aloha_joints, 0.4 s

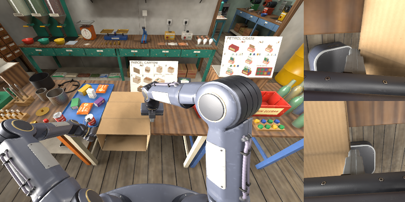R joints -41 42 -15 91 -12 55 35, 469 0 1031, 7 0 -100, 0 -100 0, 0. L joints 47 58 15 80 10 54 -44, 469 319 816, 7 -68 -73, 0 -73 68, 0. Torso joints 577. Base. Head 0 45. Camera 54 2 1594, 71 0 -71, 0 -100 0
[0.817, 1.015, 0.255, 1.404, 0.179, 0.935, -0.772, 0.00, -0.720, 0.726, -0.270, 1.585, -0.202, 0.966, 0.618, 0.00, 0.577, 0.000, 0.000, 0.000, 0.000, 0.785]

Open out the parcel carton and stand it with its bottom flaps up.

[0.845, 1.051, 0.277, 1.360, 0.200, 1.001, -0.793, 0.00, -0.772, 0.806, -0.246, 1.491, -0.181, 1.000, 0.682, 0.00, 0.577, 0.000, 0.000, 0.000, -0.001, 0.785]
